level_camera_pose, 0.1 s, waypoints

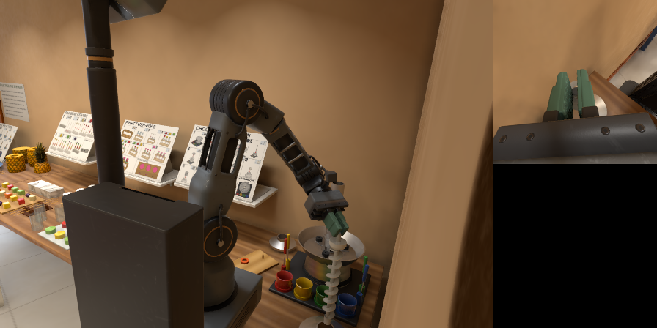R 249 363 680, 29 49 -82, -94 0 -33, 10. Base. Camera 727, 1 28 96, 100 -4 0
R562591420529549418406500467010 B500500500

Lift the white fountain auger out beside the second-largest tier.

R563600420530549418406500466000
